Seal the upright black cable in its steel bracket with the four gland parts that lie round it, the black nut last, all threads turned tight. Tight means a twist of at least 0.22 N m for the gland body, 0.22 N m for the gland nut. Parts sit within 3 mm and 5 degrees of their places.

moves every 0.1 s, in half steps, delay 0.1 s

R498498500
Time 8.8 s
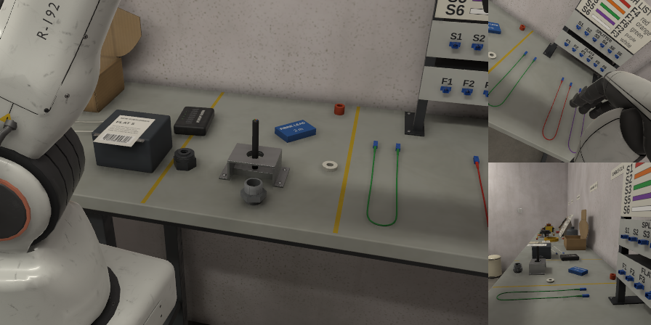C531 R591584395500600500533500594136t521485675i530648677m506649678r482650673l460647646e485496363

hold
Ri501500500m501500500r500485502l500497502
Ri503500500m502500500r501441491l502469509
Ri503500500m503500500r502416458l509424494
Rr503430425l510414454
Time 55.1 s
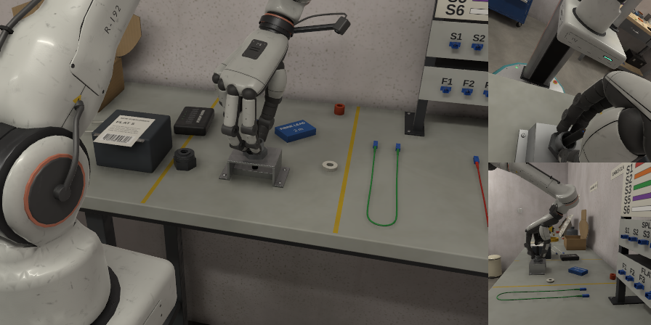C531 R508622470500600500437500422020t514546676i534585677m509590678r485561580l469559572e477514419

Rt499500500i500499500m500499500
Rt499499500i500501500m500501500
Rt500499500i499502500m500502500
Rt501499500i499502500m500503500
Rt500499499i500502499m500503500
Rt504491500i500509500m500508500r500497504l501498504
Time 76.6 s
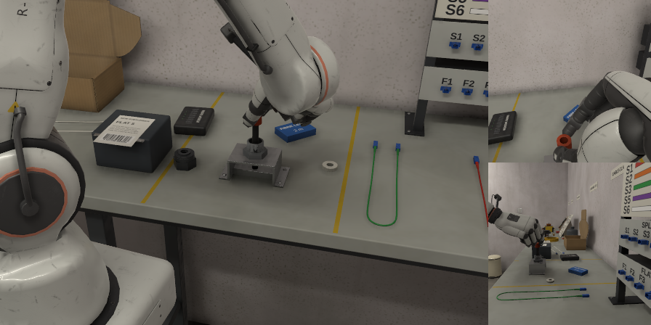C531 R508609469457577546560487579007t522546676i522585678m509564589r485560580l469560573e463489375

R501502506486496500500
R501504504484496501500
R501502504486496500500
R500502502
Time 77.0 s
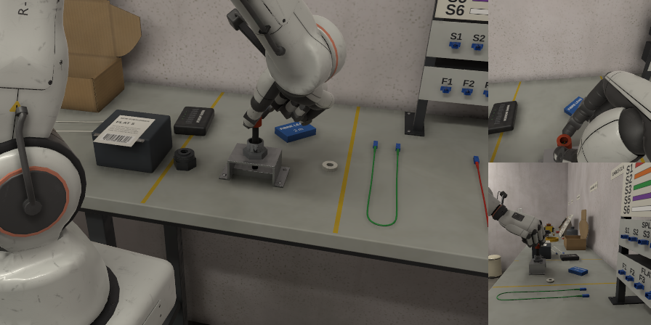C531 R508610469454581536558497582007t522546676i522585678m509564589r485560580l469560573e462489375

hold
R500500500500500500500
hold
hold
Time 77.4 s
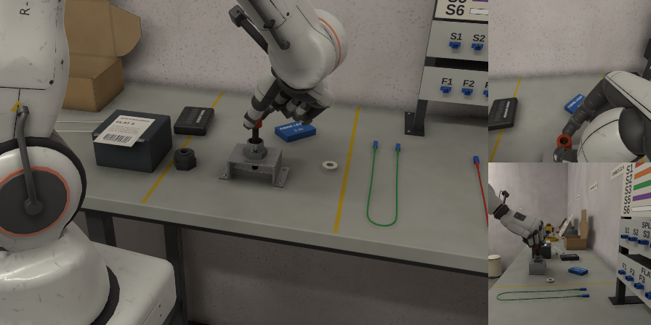C531 R508610469454582534557499582007t522546676i522585678m509564589r485560580l469560573e463489376

R500514500
R500528500
R498536500
R498534500
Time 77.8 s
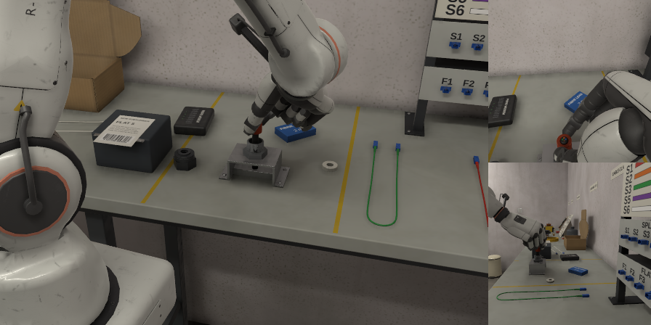C531 R509614469454582533557499582008t522545676i522585678m509564589r485560580l469560573e465489377

R498526500
R500518498
hold
hold
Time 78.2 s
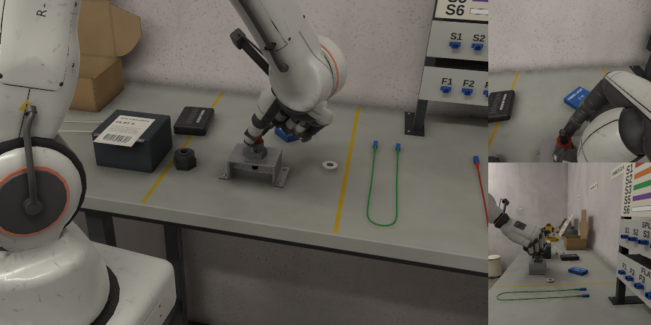C531 R509618469453582534557499582008t522545676i522584677m509564589r485560580l469560573e468491380

hold
R502504498t501517496i502487496m500499502r500500501l501499501
R506504497t503527491i504477491
R504504501t502529490i504475490m500500501r500501500
R501502506t502529490i505474490m500500499l500500499
R497502505i504476490r500501499
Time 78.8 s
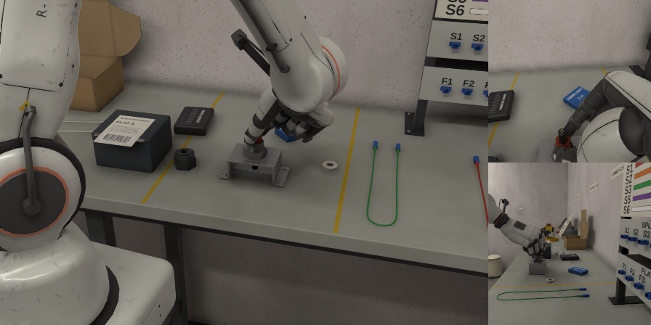C531 R509618469453582534557499582006t523545676i522583677m510563590r486560581l469559573e469491380

R494502501m500500499
R493502497
R497504494
R500504498
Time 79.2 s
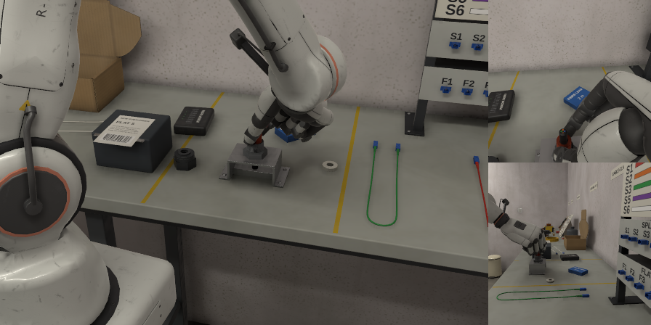C531 R509618469454582534557499582006t522546676i522584677m510564589r486561580l469559572e468491379

R500504502t501522493i503480493
R500504502t500508498i501493498
Rt500499500i500501500
Ri500502500
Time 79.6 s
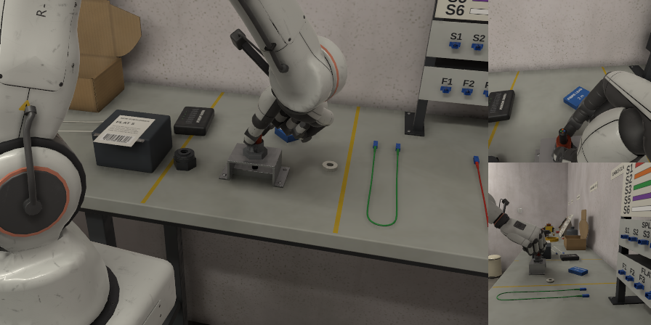C531 R509618469454582534557499582007t523545676i522584677m510564589r486561580l469559572e468491380

Rt500499500i500503500
Rt499499500i499503500
Rt499496499i499506500m500499503r500499502l500499502
Rt499495500i499506501r500498506
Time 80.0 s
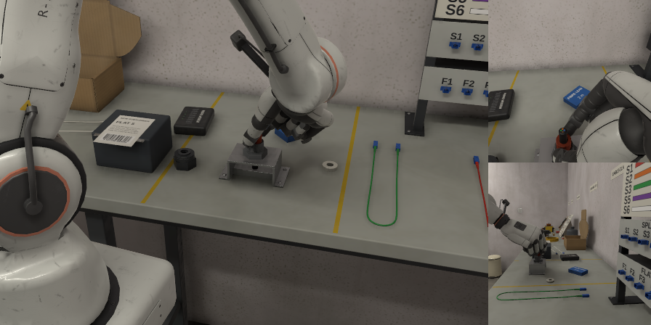C531 R509619469454582534557499582012t523543676i522588677m510564589r486561580l468559572e469491380

Ri500505501m499499510r500498505l501498507
Rm499499506r500498509l501499504
R500498498498498498500i500501500l502497505
R498494500494494491500m500500503r500499507l501498504
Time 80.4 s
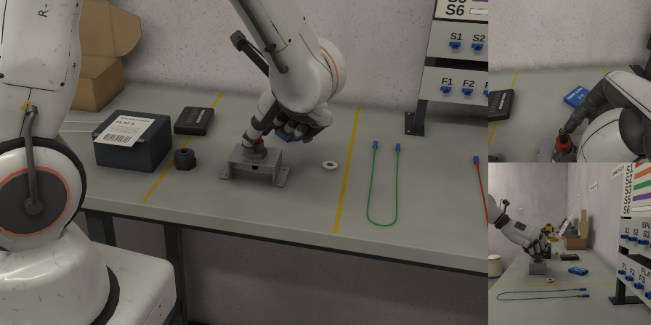C531 R509619469454582533557499582018t522538676i522594678m509562597r486558588l469557578e469491380

R496490503489486484500r500500503l501498504
R493488505486480476500i499500500m500500503r500500502
R491484508482474469500m500500503l501500502
R491482508484472464500m500500503l500501502
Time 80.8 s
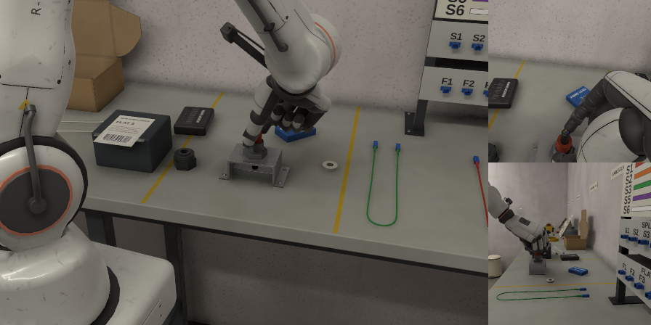C531 R508618470462590521547499588019t522538676i521595678m509561600r486557593l470554583e465490379

R491482506486472464500m500500503
R491484506486472464500m500500503
R489486504488474464500m500501503
R490488504493478469500
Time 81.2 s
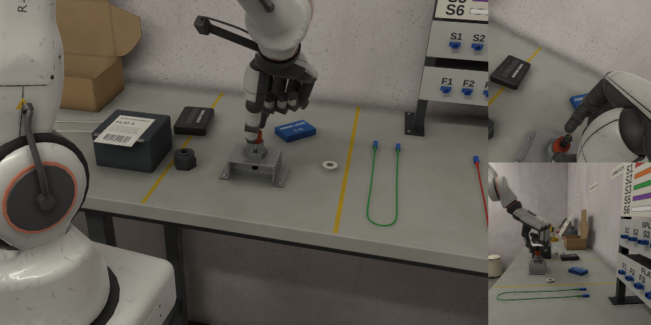C531 R508615470486599504527500596019t522538676i521595678m509561604r486557593l470555584e458488377

R492490501496482476500t499502500i500497500
R496494499498490488500t500508500i501491500
R498498498t500511500i501489500
Rt500504499i500495499
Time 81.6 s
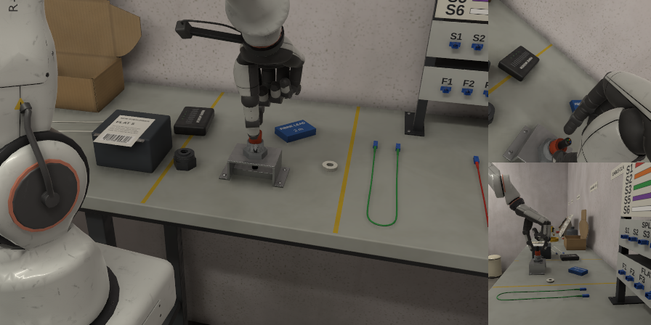C531 R507613470500600500517500599012t521542677i522589678m509562605r486557593l470555584e454487374

Rt501512497i502487496m500500497r500500497l501501497
R500500498500500500500t499502500i500498500m499500500r500500501l501500500
Rt500500501r500500501
R500498500t500504499i500498499m499500500r499500500l500500501
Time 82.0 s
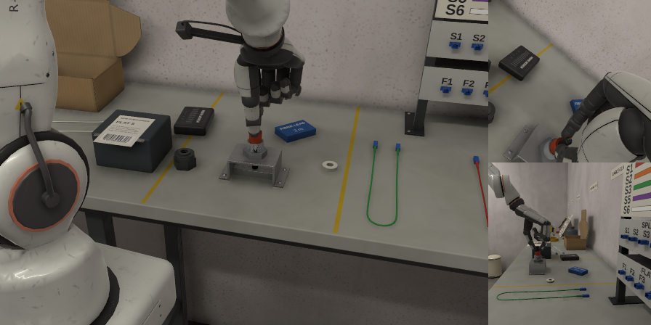C531 R507613470500600500517500599001t522549676i523581677m509562604r486557593l470555583e454487374

Rt502518494i503482493m500500495r500500496l500501497
Rt502522493i504479492l501500496
Rt502519494i503484495m501500495r500500496l501501496
Rt501517494i502486495m500500496r500500496l501501496
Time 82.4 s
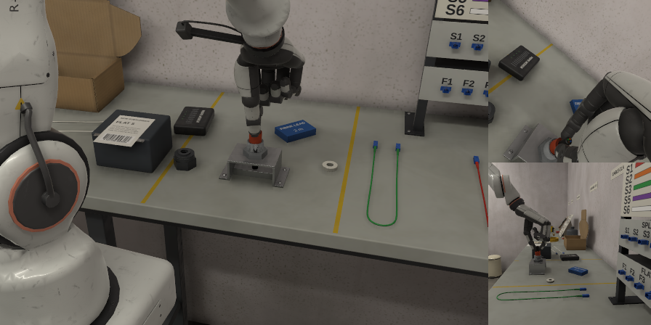C531 R507614470500600500517500599000t522550676i524578676m509562600r486557590l470556581e454487374

Rt501515495i501488496m500500496r500500496
R500506498t501512497i501491497m500500496r500501496l500501497
R500512498t501510498i501493498m500500496r500501496l500501497
R500516498t501508498i501495498m500500496r500501496l500501497
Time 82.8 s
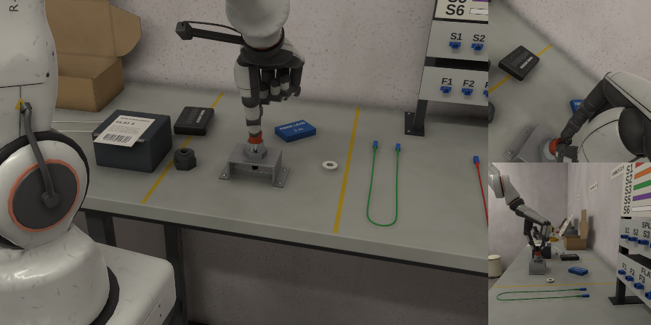C531 R507614470500600501517499599000t522550676i523578677m509563596r486558585l470557577e454487374

R500522498t501504499i500499500m500500496r500501496l500501497
R500528498t500501500i499504501m500501497r499502498
R498532498i499502501m500500501r499501501l500500501
R497536496t501505499i500500501
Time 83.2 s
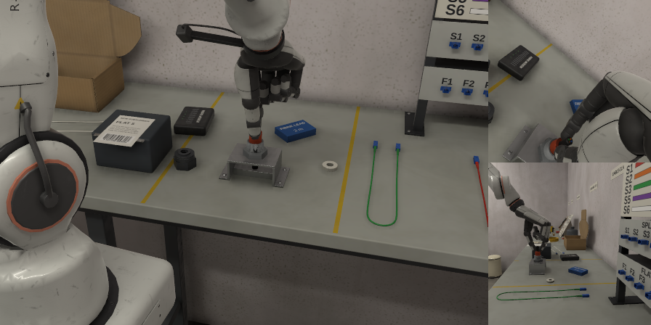C531 R507615471500600501517499599001t521548676i523578676m509563591r486559581l469559573e455487375

R497542496i500499500m500500501
Rt501505499
R497542496
Rm500500501
